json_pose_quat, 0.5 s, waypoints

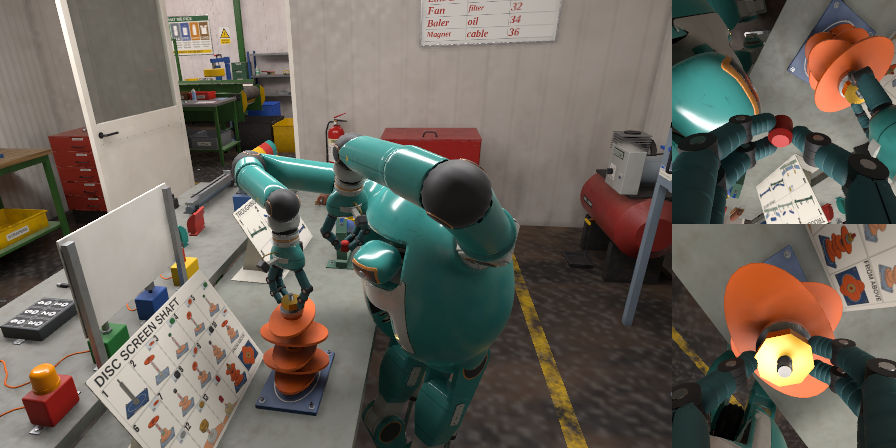R 357 -40 1022, 0 0 -100, 39 -92 0, 40, tips 0 -29 145, 12 28 147, -12 28 146. L 238 9 1157, -5 -29 -96, 98 -19 0, 11, tips 0 14 145, 12 -15 146, -12 -13 146. Base. Camera 678 806 1580, -43 -82 -38, -88 48 -4
{"right": {"position": [0.357, -0.040, 1.022], "rotation": [0.001, -0.980, -0.201, -0.001], "gripper": 0.040, "thumb": [0.000, -0.029, 0.145], "index": [0.012, 0.028, 0.147], "middle": [-0.012, 0.028, 0.146]}, "left": {"position": [0.238, 0.009, 1.157], "rotation": [0.095, 0.762, 0.630, -0.113], "gripper": 0.011, "thumb": [0.000, 0.014, 0.145], "index": [0.012, -0.015, 0.146], "middle": [-0.012, -0.013, 0.146]}, "base": [0.000, 0.000, 0.000]}

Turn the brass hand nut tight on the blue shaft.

{"right": {"position": [0.358, -0.040, 1.023], "rotation": [0.001, -0.923, -0.386, -0.001], "gripper": 0.048, "thumb": [0.000, -0.034, 0.146], "index": [0.012, 0.033, 0.147], "middle": [-0.012, 0.033, 0.147]}, "left": {"gripper": 0.000, "thumb": [0.000, 0.000, 0.140], "index": [0.012, -0.002, 0.140], "middle": [-0.012, -0.003, 0.142]}}
